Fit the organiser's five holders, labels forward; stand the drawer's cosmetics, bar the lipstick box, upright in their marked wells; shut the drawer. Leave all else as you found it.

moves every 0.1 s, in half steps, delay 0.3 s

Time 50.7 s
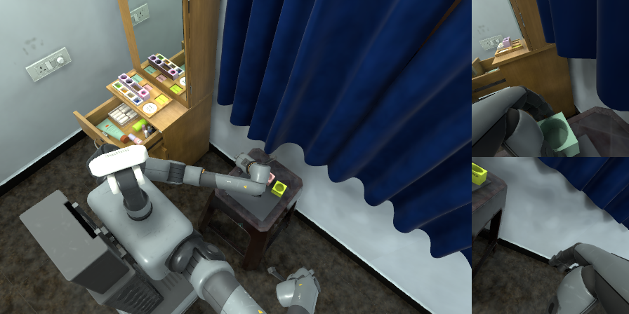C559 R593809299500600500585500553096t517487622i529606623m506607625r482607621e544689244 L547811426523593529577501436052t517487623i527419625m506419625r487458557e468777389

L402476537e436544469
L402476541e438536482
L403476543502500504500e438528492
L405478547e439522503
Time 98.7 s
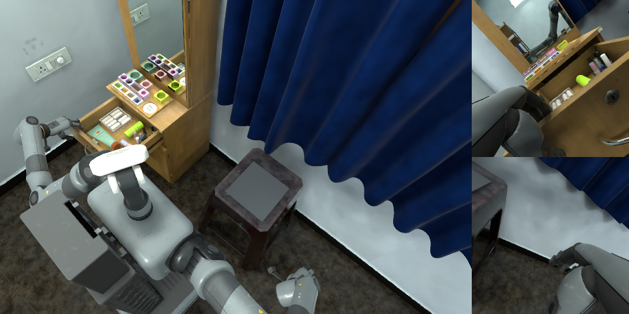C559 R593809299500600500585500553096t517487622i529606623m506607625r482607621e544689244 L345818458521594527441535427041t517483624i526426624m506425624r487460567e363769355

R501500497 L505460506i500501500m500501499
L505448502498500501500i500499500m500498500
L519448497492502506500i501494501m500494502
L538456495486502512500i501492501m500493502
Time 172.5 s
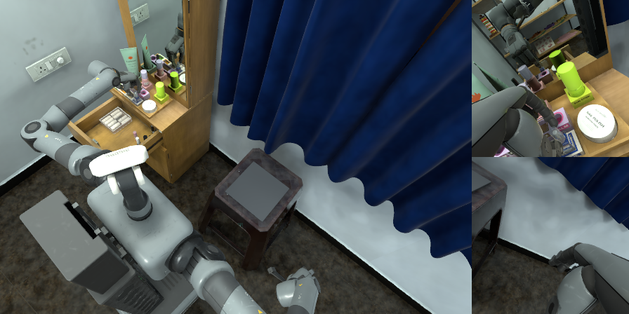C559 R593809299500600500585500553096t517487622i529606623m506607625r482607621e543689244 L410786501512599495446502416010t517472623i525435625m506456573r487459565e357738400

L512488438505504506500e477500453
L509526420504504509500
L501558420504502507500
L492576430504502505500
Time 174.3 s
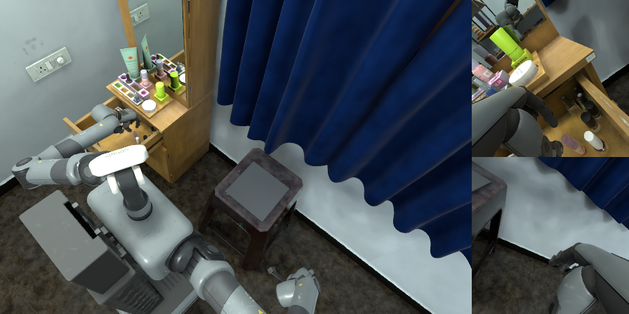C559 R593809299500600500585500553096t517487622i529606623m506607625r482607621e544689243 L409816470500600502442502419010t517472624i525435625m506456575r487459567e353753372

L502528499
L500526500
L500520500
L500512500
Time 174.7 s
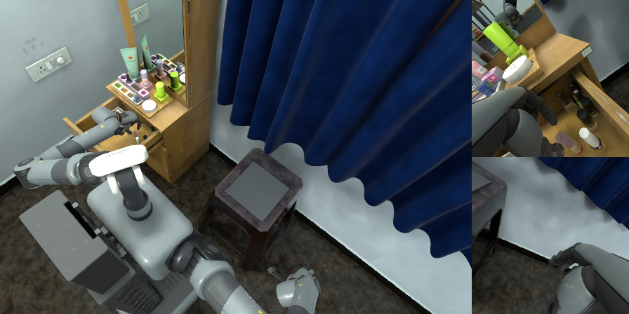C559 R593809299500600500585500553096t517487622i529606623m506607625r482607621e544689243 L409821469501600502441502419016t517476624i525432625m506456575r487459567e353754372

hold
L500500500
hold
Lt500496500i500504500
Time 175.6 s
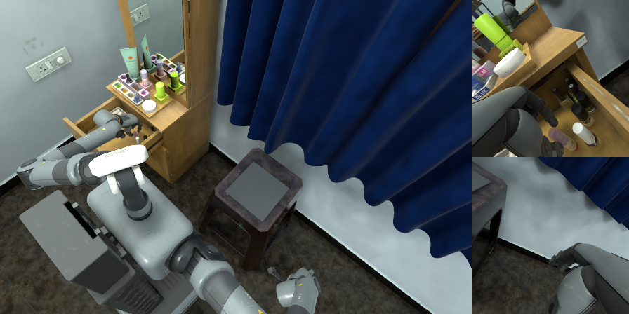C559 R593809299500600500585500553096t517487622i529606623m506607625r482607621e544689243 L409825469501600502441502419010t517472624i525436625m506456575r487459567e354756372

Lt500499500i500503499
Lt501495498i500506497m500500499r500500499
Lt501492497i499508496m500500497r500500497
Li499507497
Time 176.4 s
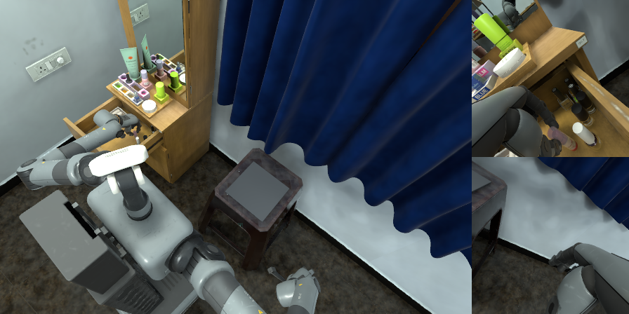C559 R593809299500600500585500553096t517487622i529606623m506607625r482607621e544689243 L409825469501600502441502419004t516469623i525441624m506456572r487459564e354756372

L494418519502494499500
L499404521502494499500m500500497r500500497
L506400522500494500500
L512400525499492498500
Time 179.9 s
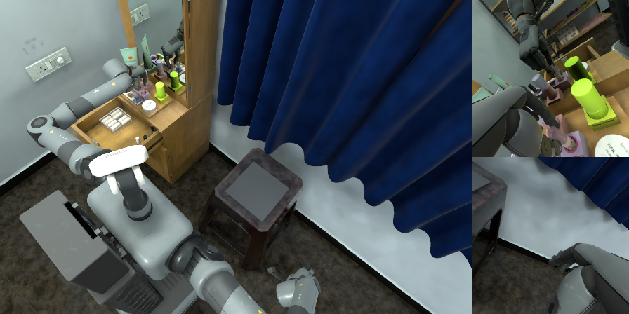C559 R593809299500600500585500553096t517487622i529606623m506607625r482607621e544689244 L418781508502600507464507407007t516470624i525439625m506455563r486457556e360738405

Lt501503500m500500506r500501505
Lm500500506r500501505
Lm500500506r500501506
Lm500500505r500501505
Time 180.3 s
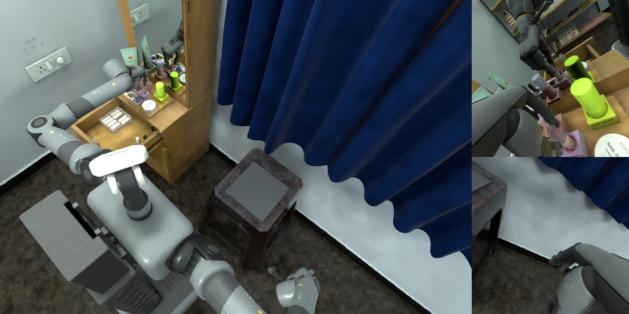C559 R593809299500600500585500553096t517487622i529606623m506607625r482607621e544689244 L418781507501600507464507407012t516474624i525435625m506456565r487458558e360738405

Lm500501505r500501504
L502490499r500501503
L503476501
L503460492
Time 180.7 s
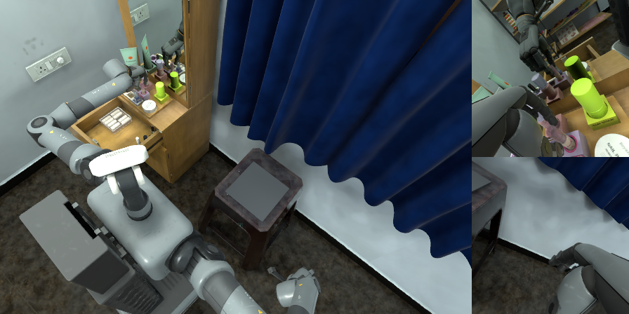C559 R593809299500600500585500553096t517487622i529606623m506607625r482607621e543689244 L418781508501600507464507407014t517475624i525432625m506456573r487459565e360738405

L504452476499498498500
L498468454497492495500
L490500434496486491500e474520446
L484530423495482489500e474532433
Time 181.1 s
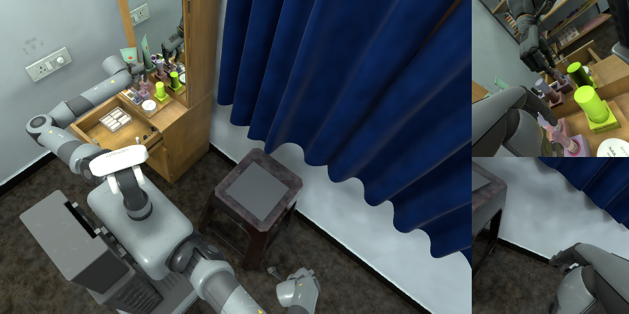C559 R593809299500600500585500553096t517487622i529606623m506607625r482607621e543689244 L419775506502600507465507407014t517475624i525432625m506456575r487460567e360737405

L484550423492480488500
L489562427492478488500
L493568432492478488500
L498572436493478486500
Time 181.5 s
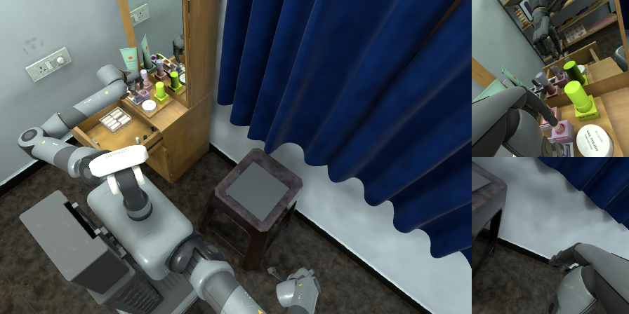C559 R593809299500600500585500553096t517487622i529606623m506607625r482607621e544689244 L416778489509599504478506403014t517475624i525432625m506456575r487460567e354744391

L500576440493478486500
L503582447491478487500
L507586456492480488500
L511586468496484491500
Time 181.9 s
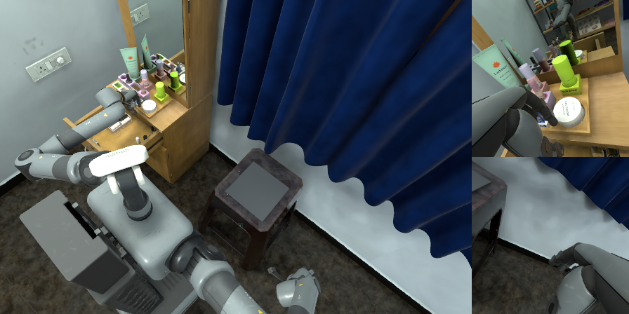C559 R593809299500600500585500553096t517487622i529606623m506607625r482607621e544689244 L416794475519598502495503400014t517475624i525432625m506456575r487460567e353754375

L514586478497492495500e519534475
L514576487
L511560495
L508538498
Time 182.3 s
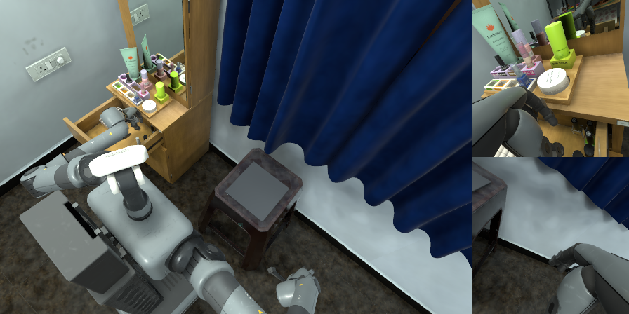C559 R593809299500600500585500553096t517487622i529606623m506607625r482607621e544689244 L419812467526597500507499400014t517475624i525432625m506456575r487460567e358763367

L504516498
hold
hold
L501512497498500501500t500502500i500498499
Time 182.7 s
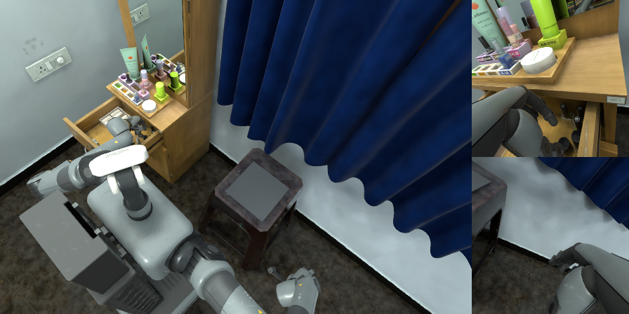C559 R593809299500600500585500553096t517487622i529606623m506607625r482607621e543689243 L421821466526597500506498400014t517475624i525432625m506456575r487460567e360767366

L502524495497500504500
L504526494t500502500
L505526496i500499500
L503524496498498501500
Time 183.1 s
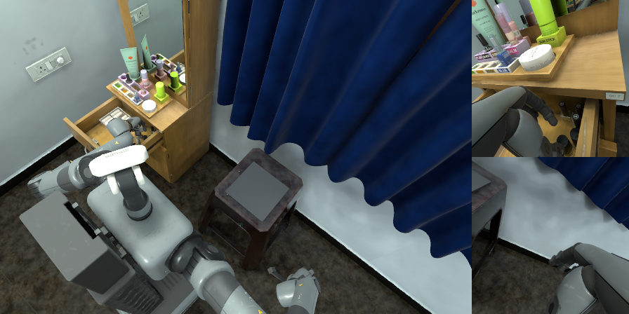C559 R593809299500600500585500553096t517487622i529606623m506607625r482607621e543689243 L421823466525597499506497400015t517475624i525432625m506456575r487460567e360767366

L502520499
L501512502500500500500
hold
hold
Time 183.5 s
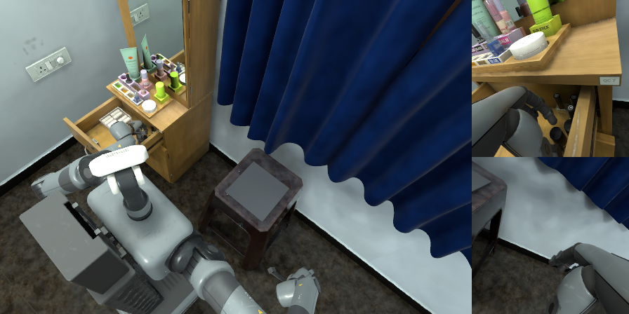C559 R593809299500600500585500553096t517487622i529606623m506607625r482607621e544689244 L421829465524597498507496400017t517477624i526430625m506456575r487460567e363770365

Lt500497500i500502500
Lt500495500i500504500
Lt500495500
Lt500495500i500504500
Lt500496500i500504500
Lt500496500i500504500
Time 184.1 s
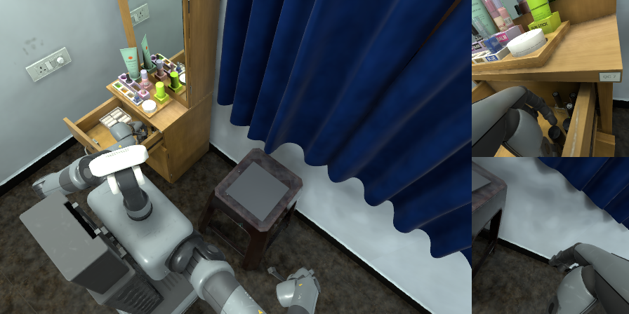C559 R593809299500600500585500553096t517487622i529606623m506607625r482607621e544689244 L421830465524597498507497400014t517474624i525432625m506456575r487460567e363770366

Lt500496500i500504500
Lt500499500i500501500
Lt501495498i500504498m500500498r500500498
Lt501493498i500506498m500500497r500500497
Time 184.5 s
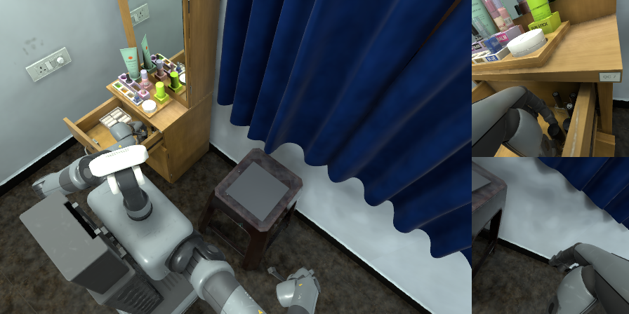C559 R593809299500600500585500553096t517487622i529606623m506607625r482607621e544689244 L421830465524597498507497400007t517470624i525437625m506456575r487460567e363770366

Lt501492498i499507498
Lm500500497r500500497
L500498500i499507498m500500497r500500497
L499488503m500500497r500500497
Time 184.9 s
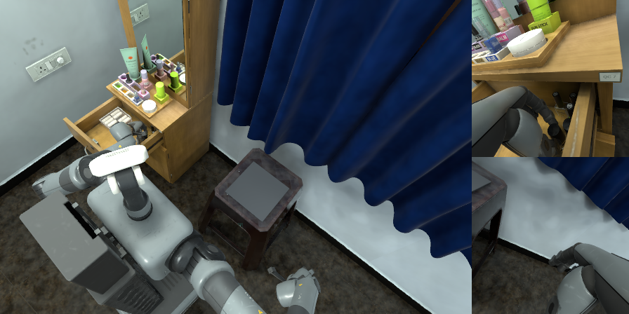C559 R593809299500600500585500553096t517487622i529606623m506607625r482607621e544689244 L421830465524597498507497400005t516468623i525437624m506456573r487460565e363770366

L497476504m500500497r500500497
L496466506t502493498i499508498m500500497r500500497
L493458508m500500497
L487446511m500500497r500499498e479470512
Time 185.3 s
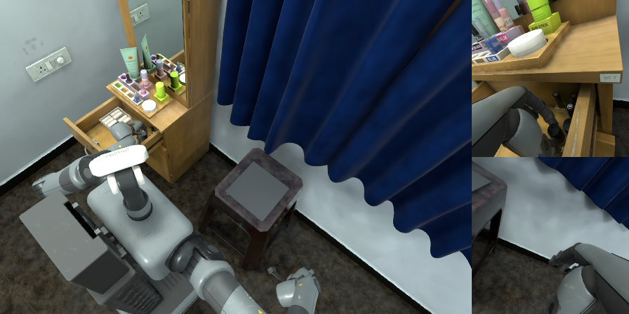C559 R593809299500600500585500553096t517487622i529606623m506607625r482607621e544689244 L421828465524597499507497400005t516468623i525437625m506456569r487460561e362769366

L480436514
L471426519
L464418522t502492498m500499498r500499499
L460414528
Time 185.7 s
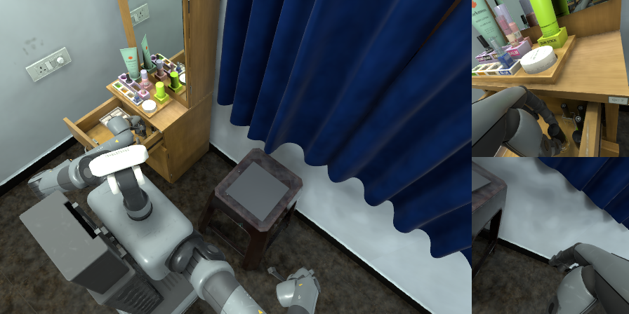C559 R593809299500600500585500553096t517487622i529606623m506607625r482607621e544689243 L420819467524597499507497400005t516468623i525438625m506456566r487460559e359766368

L456416533
L456420542502502499500r500499499e483462524
L456424551
L460430560502500499500
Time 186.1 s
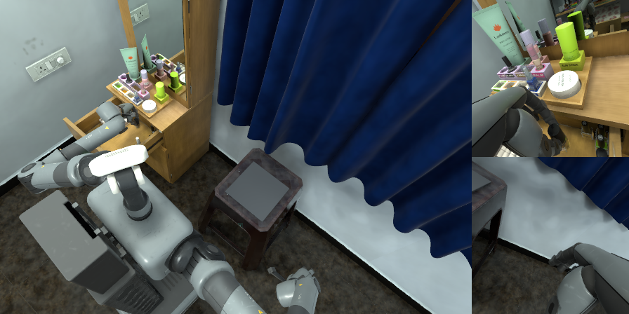C559 R593809299500600500585500553096t517487622i529606623m506607625r482607621e544689243 L412802472524597499507497400005t516468623i525438625m506455564r487458558e355757370

L469434569
L482444580503500501500
L494452588
L509462591502500499500
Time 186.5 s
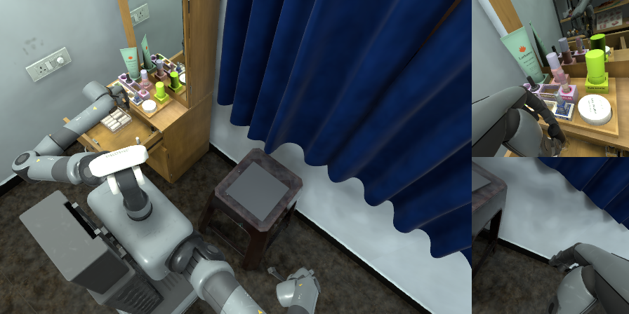C559 R593809299500600500585500553096t517487622i529606623m506607625r482607621e543689244 L402784485525597500506498400005t516468623i525438625m506455563r486457557e352749381

L523472591504500498500
L528492584e531472572
L528514571e529474559
L517530543504498498500e518492531
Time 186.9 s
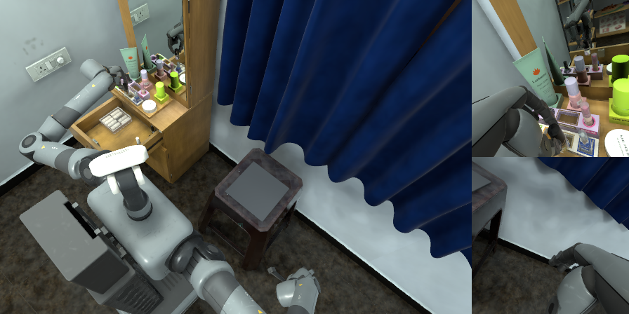C559 R593809299500600500585500553096t517487622i529606623m506607625r482607621e543689244 L402774504525597500506499400005t516468623i525438625m506455563r486457557e357743399

L504536518
L497526504
L500510500
hold
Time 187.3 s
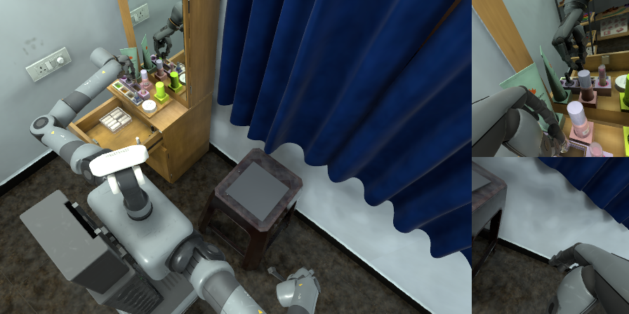C559 R593809299500600500585500553096t517487622i529606623m506607625r482607621e543689243 L406776517526597502506500400005t516468623i525438625m506455563r486457557e361740407

hold
hold
L495506498501500502500
L490512498
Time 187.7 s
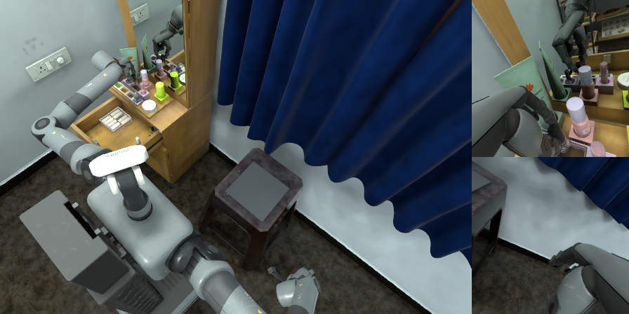C559 R593809299500600500585500553096t517487622i529606623m506607625r482607621e543689244 L406779517526596503507501400005t516468623i525438625m506455563r486457557e362741407

L493514499
L496514502
L498514501
L500514500
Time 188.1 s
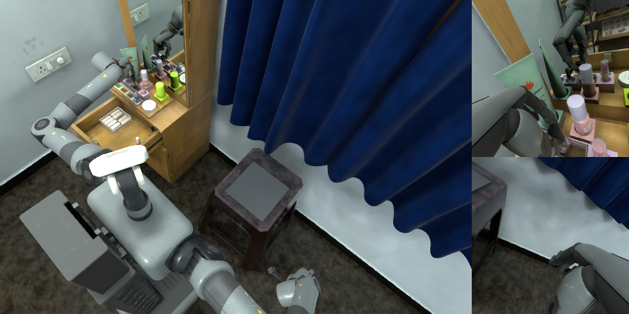C559 R593809299500600500585500553096t517487622i529606623m506607625r482607621e543689244 L405781517525597503507501400005t516468623i525438625m506455563r486457557e361742406

L500514500
L500516500
hold
hold
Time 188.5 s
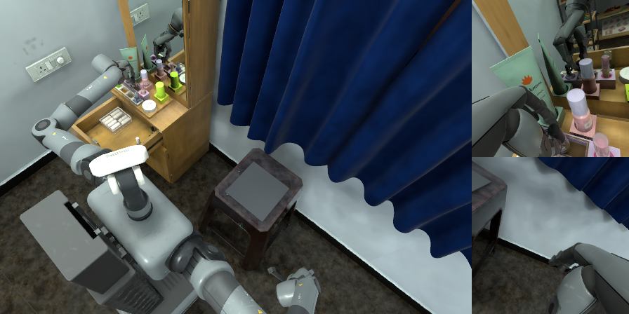C559 R593809299500600500585500553096t517487622i529606623m506607625r482607621e543689244 L405784517525597503507501400005t516468623i525438625m506455563r486457557e362743406

hold
L500496500
L500488500
L500480500
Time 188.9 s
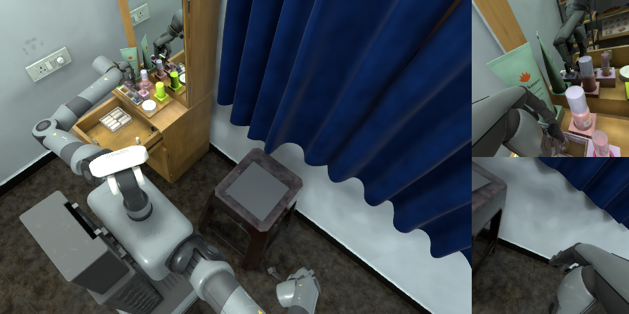C559 R593809299500600500585500553096t517487622i529606623m506607625r482607621e543689244 L405785517526597503507502400005t516468623i525438625m506455563r486457557e362744406

L500474500
L500474500t503493498
L500478500
L500488500
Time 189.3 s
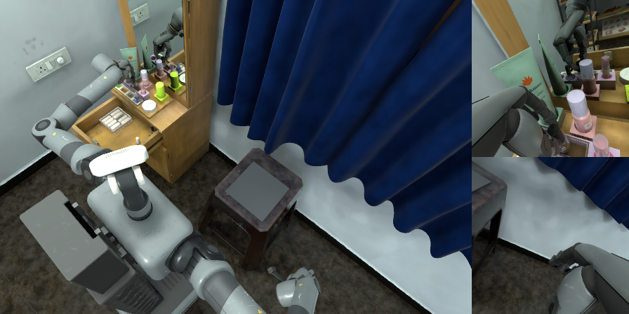C559 R593809299500600500585500553096t517487622i529606623m506607625r482607621e543689244 L405782517526597503507501400005t516468623i525438625m506455563r486457557e362743406

hold
hold
L500504500
L500510500
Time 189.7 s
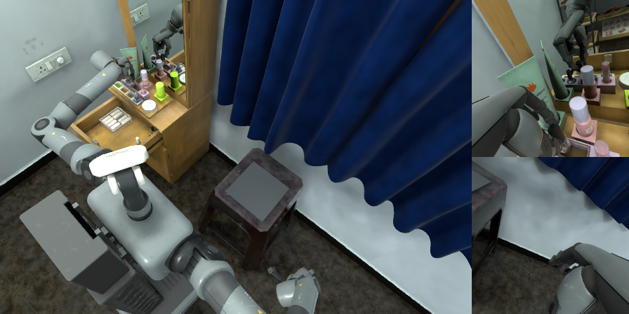C559 R593809299500600500585500553096t517487622i529606623m506607625r482607621e543689244 L405778517526597503507501400006t517469623i525438625m506455563r486457557e361741407

L498512501502500499500
L498512501
L499512498
L500512500
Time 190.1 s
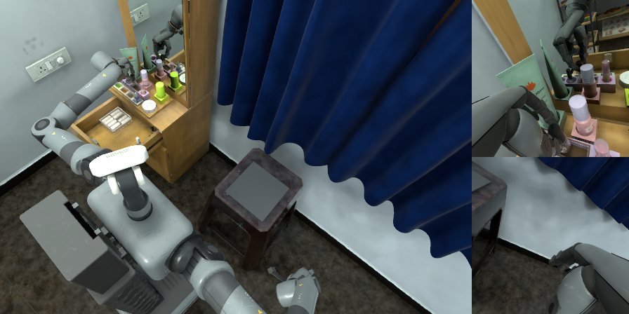C559 R593809299500600500585500553096t517487622i529606623m506607625r482607621e543689244 L405780517525597503507501400006t517469623i525438625m506455563r486457557e361742406

L500512500
L500512500
hold
hold
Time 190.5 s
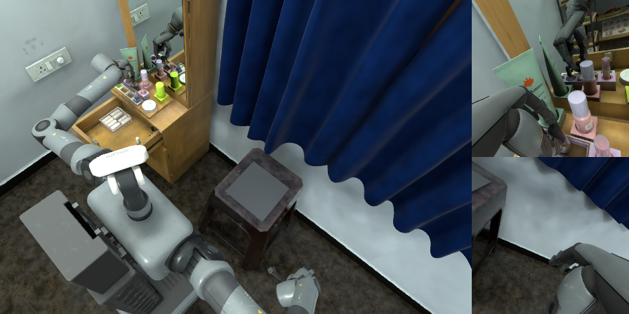C559 R593809299500600500585500553096t517487622i529606623m506607625r482607621e543689244 L404783517526597504507502400006t517469623i525438625m506455563r486457557e362743406

hold
L500504500
L500508500
L500510500
L500508500
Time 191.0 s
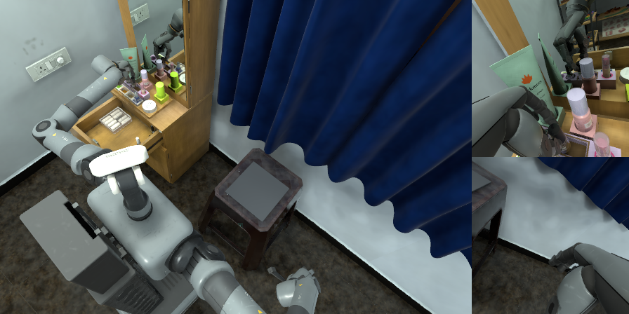C559 R593809299500600500585500553096t517487622i529606623m506607625r482607621e543689244 L404784517526597504507502400006t517469623i525438625m506455563r486457557e362744406

hold
L498506501500500500500
hold
hold
